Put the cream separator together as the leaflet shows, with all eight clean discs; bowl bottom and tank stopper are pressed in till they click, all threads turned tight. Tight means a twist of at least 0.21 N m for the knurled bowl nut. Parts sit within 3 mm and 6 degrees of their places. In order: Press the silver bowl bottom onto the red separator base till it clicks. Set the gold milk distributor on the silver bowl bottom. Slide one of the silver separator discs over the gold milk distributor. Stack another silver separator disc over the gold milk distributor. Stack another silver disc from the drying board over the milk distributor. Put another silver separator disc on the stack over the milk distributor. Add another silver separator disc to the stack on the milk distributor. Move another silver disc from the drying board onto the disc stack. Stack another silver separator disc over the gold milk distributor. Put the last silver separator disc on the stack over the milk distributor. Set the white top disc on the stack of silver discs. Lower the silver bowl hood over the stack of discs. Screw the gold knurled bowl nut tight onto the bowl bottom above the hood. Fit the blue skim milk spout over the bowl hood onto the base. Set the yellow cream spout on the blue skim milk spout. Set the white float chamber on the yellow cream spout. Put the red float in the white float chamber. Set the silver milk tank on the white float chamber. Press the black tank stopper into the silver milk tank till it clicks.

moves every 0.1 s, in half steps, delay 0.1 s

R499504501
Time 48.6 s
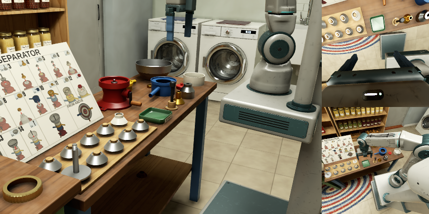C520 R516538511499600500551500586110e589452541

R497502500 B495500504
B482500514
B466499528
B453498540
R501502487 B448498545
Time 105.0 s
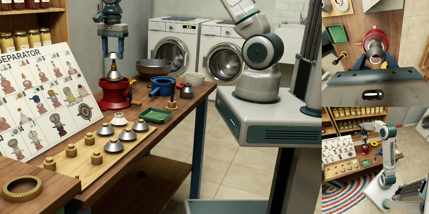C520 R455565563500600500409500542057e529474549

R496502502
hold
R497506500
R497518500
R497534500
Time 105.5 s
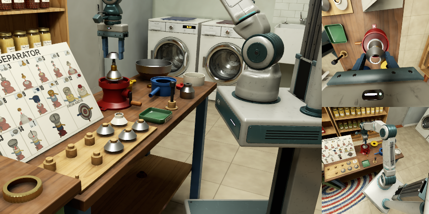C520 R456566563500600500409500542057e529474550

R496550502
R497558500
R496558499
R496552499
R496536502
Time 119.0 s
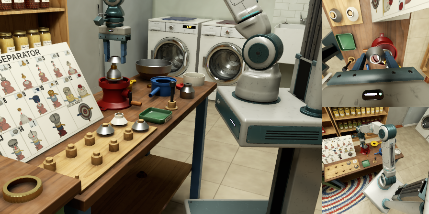C520 R458565553500600499409500542057e531471545

R484506555
R488510532
hold
hold
R497502500
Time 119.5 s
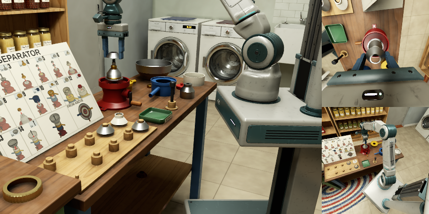C520 R455565564500600500409500542057e529474549

hold
hold
R497516500
R499530499
R497546500
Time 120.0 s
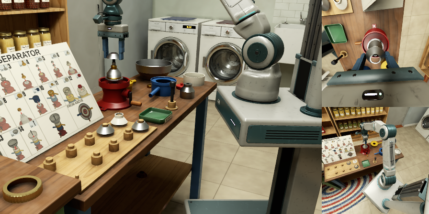C520 R456568563500600500409500542057e528474549

R496552499
R497554500
R497550500
R497536500
R496522499
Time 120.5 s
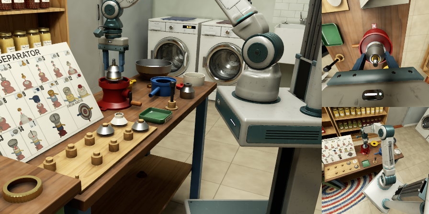C520 R456580563500600499409500542057e525478551

R497510500
hold
hold
R497506500501500499517
hold
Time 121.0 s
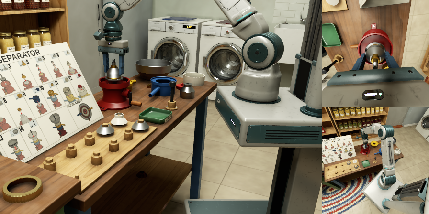C520 R456580563500600500409500542066e524478551

hold
R497502500
R497490497
R497472492
R498466469
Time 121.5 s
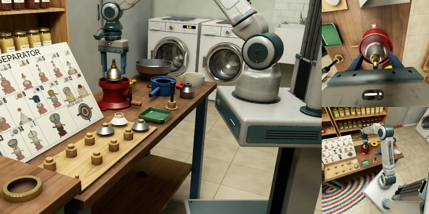C520 R456578563500600500409500542074e525477550

R499476435
R500500404
R500522385
R501538375
R501544372
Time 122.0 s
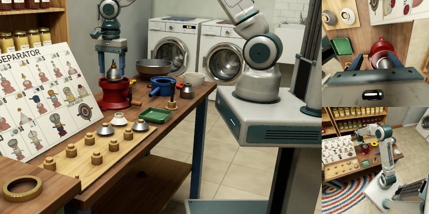C520 R457579538500600500409500542074e524474540

R502544371
R502544371
R502544371
R502544371
R502550377
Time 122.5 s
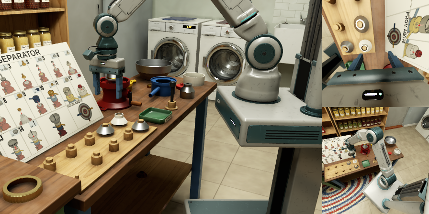C520 R458589505500600500409500542074e517477525

R500558385
R499568414
R497576455
R498570487
R499550499
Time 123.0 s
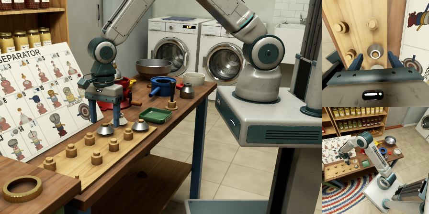C520 R458606487501600500409501542074e507487514

R497528500501498501500
R497514500
R497506500500500500500
hold
hold
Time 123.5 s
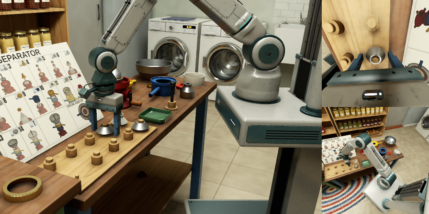C520 R459610487500600500409500542074e506489513

R496502499500500500480
hold
hold
hold
R499492499
R499474499500500500496
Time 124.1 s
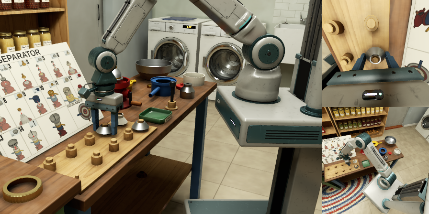C520 R458609487500600500409500542058e506488513

R497448503
R496424507
R495416533
R495424573
R492438605499500499500
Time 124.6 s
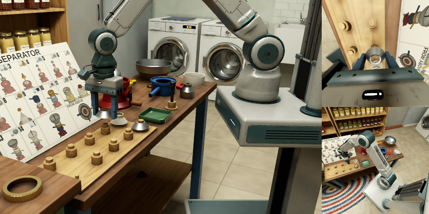C520 R458592491500600500409499542057e515478519

R492446618
R492448621
R492450621
R492450621
R492452621
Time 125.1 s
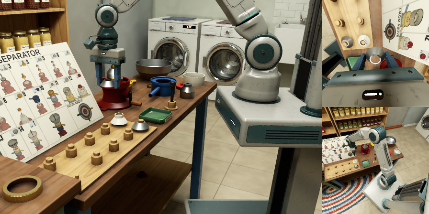C520 R457578522500600500409500542057e525472533

R492450621
R492452621
R493460614
R494476601e536490537
R494492580
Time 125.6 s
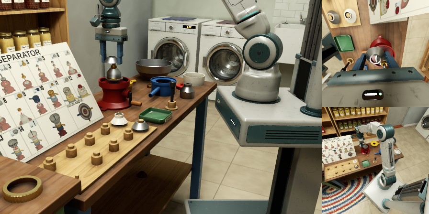C520 R456565553500600500409500542057e530472545

R494506558
R494510534
R495508514
hold
hold
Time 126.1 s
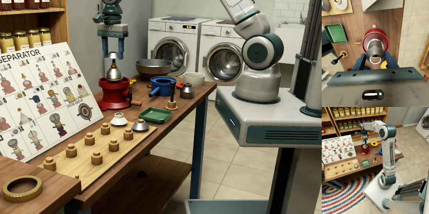C520 R455565563500600500409500542057e529474548

hold
R497522500
R497544500
R496562502
R497566500
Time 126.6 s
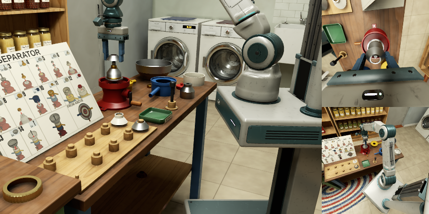C520 R456569563500600500409500542057e528475549

R497552500
R497532500
R497514500
hold
hold
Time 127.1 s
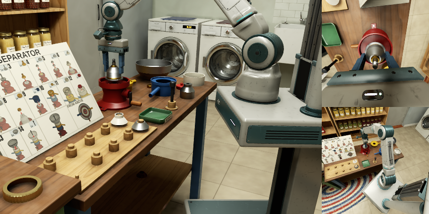C520 R455579563500600500409499542058e524478550

R497504500499500499517
hold
hold
hold
R496492499
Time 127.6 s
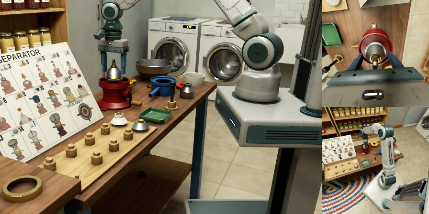C520 R456580563500600500409500542075e524478551

R497476497
R503454487
R510436474
R519444448
R532476419
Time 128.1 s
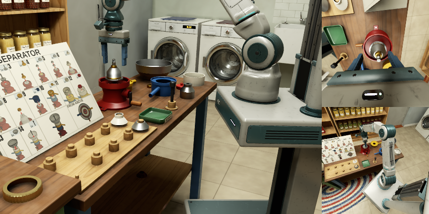C520 R457569560500600500409500542075e528474548

R541512403
R543540400
R542554398
R542560398
R543560400
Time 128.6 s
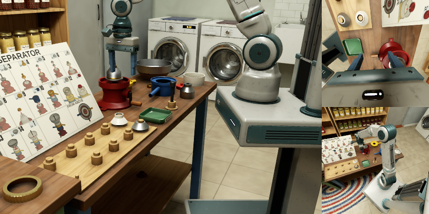C520 R470577531500600500409500542075e534466535

R542560401
R541558400
R541558400500500500500
R542562404
R538570411
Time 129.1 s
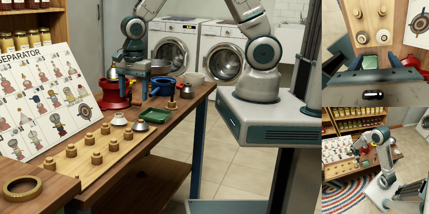C520 R482592506500600500409500542075e529468524

R527574433
R513576464
R504566490500500500500
R499548499
R499526499
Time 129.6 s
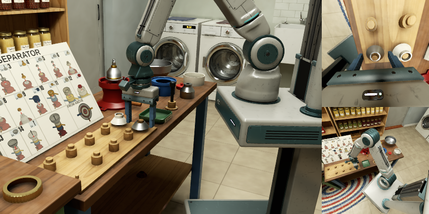C520 R486608497500600500409500542075e519475516

R497512500
hold
hold
hold
R497502500500500500480
hold
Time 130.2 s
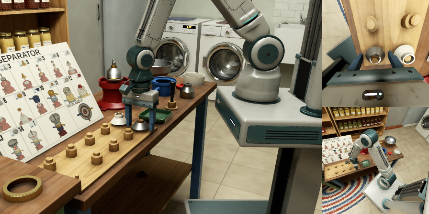C520 R486609497500600500409500542058e518476516

hold
hold
R499492499500500500496
R499474499
R496448502
R495426506
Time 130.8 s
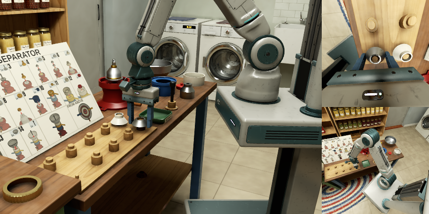C520 R486604497500600500409500542057e522473517

R485418526
R470424561
R455436591499500499500
R450444602
R448448604
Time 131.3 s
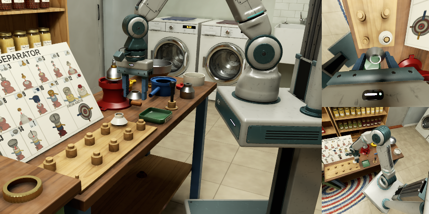C520 R478584513500600500409500542057e533466528

R450450605
R449450607
R449450607
R449450607
R449452607
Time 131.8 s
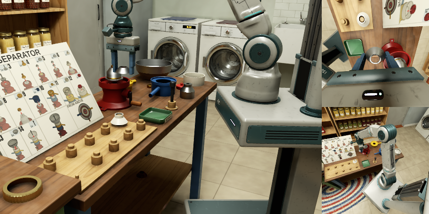C520 R466570541500600500409500542057e534467538

R452460599
R459478589
R466494572
R473508551
R482512529
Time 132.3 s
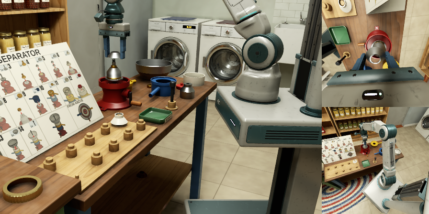C520 R457564561500600500409500542057e531471546

R491508513
hold
hold
hold
R496520499
R496540499
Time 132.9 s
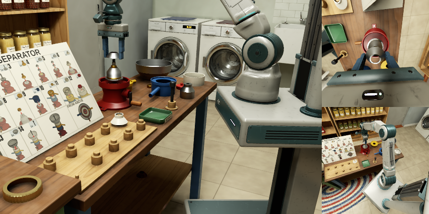C520 R456565564500600500409500542057e529474548

R496560499
R497564500
R497550500e512496511
R497530500
R497514500
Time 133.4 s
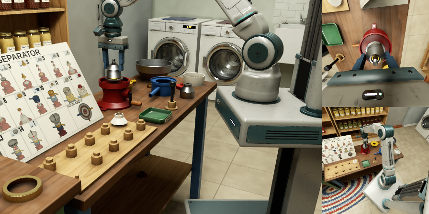C520 R455578563500600500409500542058e525478550

hold
hold
R497504500499500499517
hold
hold
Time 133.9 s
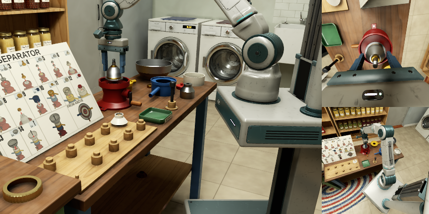C520 R456579563500600499409500542075e525478551

hold
R497492497
R498474493
R501464472
R506468442
R513494413
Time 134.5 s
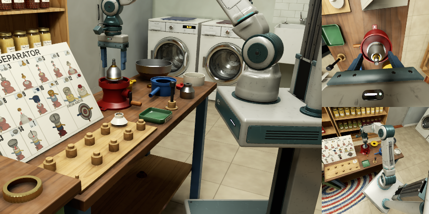C520 R456573559500600500409500542075e527474547

R518528395
R520554387
R520564384500500500500
R520564384
R521566385
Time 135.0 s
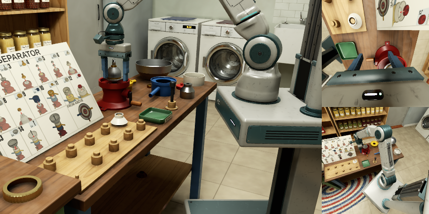C520 R462583531500600500409500542075e525473535

R520568390500500500500
R518572395
R512576420
R506580457
R502570486
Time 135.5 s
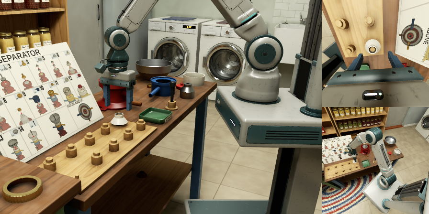C520 R467601506500600500409500542075e515479524

R500550497500500500500
R497528497
R497514500
hold
R497502500
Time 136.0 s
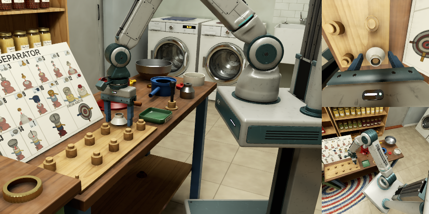C520 R467610505500600500409500542075e511483523

hold
hold
R497504500500500500480
hold
hold
hold
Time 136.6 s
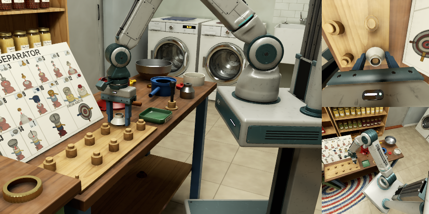C520 R467610506500600500409500542058e511483523

R497500500
R497484500500500500496
R496462502
R495436506
R493420517499502499500
R487416548499508499500
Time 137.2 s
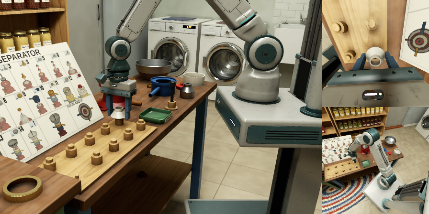C520 R467599506499600500409499542057e518476525

R481422582499514499500
R478428601501518499500
R475430606501520499500
R474432605500518500500
R475434606500518500500
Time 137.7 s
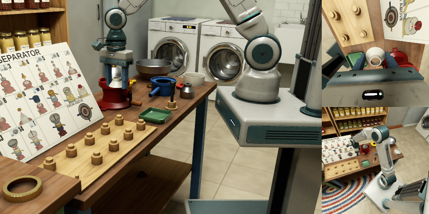C520 R462579529500600500416500554057e528470535

R475436606500518500500
R477440605500518500500
R478458598500518500500
R480480586500516500500
R483502565501510499500
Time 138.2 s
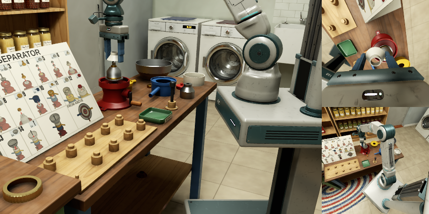C520 R457564555500600499426500567057e530471543

R487514545501506499500
R491512522
R496506507
hold
hold
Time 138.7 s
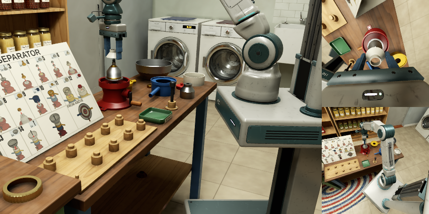C520 R456565563500600500429500570057e528473545

R496520499
R496538499
R496556499
R497560500
R497548500
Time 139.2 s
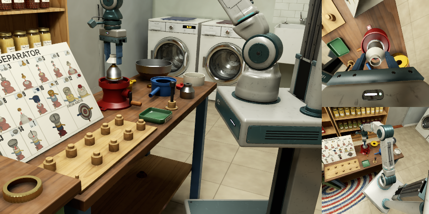C520 R455573563500600500428500570057e525476546

R496528502
R497512500
R497506500
R497504500500502500500
hold
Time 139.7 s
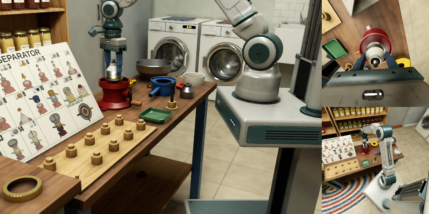C520 R455578563500600500429500570057e524477547

hold
R497504500500500500517
hold
hold
hold
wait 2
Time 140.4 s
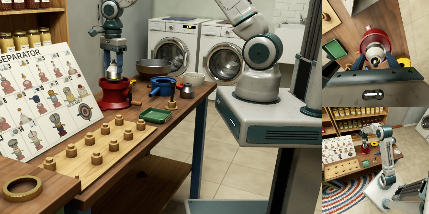C520 R455578563500600500429500570074e524477547

R497500500
R500484503
R510470506
R536470516500504500500
R564484527500510500500
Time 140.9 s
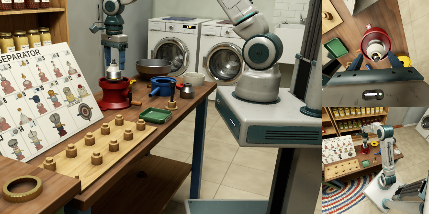C520 R459573565500600500430500571074e528474546

R586506539500512500500
R600524543499514499500
R605532544499514499500
R608534544500514500500
R608534544500514500500
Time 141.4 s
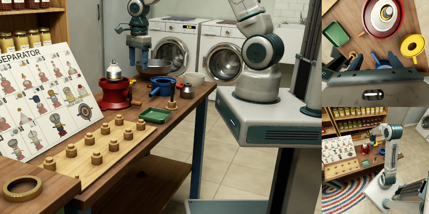C520 R485578575499600500439500579074e542466547

R608534544499514499500
R606534546499514499500
R606534546501514499500
R608534544501514499500
R606534543500514500500
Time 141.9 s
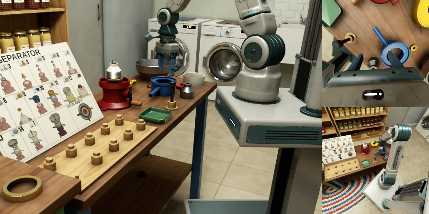C520 R514587587500600500450500586074e552463551

R592532538500512500500
R576528532501510499500
R552526522500508497500
R533524514
R515518508500502500500
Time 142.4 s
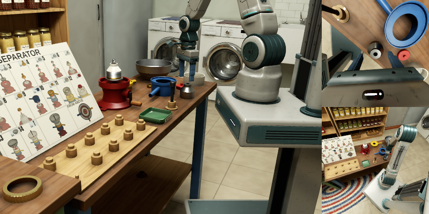C520 R532593594500600500457500590074e557463556

hold
hold
hold
hold
R497524500500500500512
R497550500
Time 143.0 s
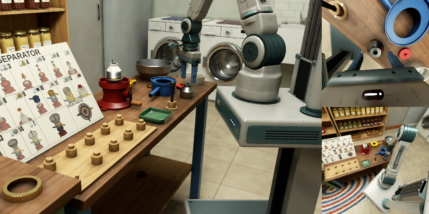C520 R533595594499600500457500590086e557464558

R496568499
R496568499
R496554499
R497536500
R497518500501500499500
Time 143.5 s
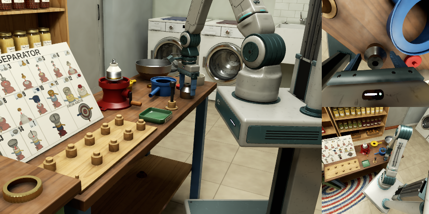C520 R532609594500600500457500590086e549472567

hold
hold
hold
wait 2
R499504499500500500475
hold
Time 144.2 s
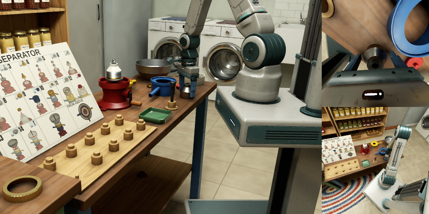C520 R532610594500600500457500590084e548472567

hold
hold
R499492501
R497474500499500499493
R496448499
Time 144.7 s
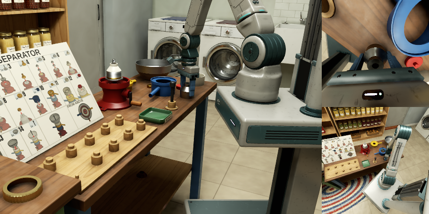C520 R532607594500600500457500590066e550471565

R493424499
R475414492500496500500
R445414481499490501500
R416426468500484500500
R398440461500480500504
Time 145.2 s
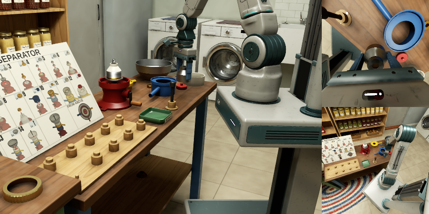C520 R523587591500600500451500587066e556462551

R391450457500480500500e504486469
R388452457499480501500
R388452457499480501500
R390454456500478500500
R391454457500478500500
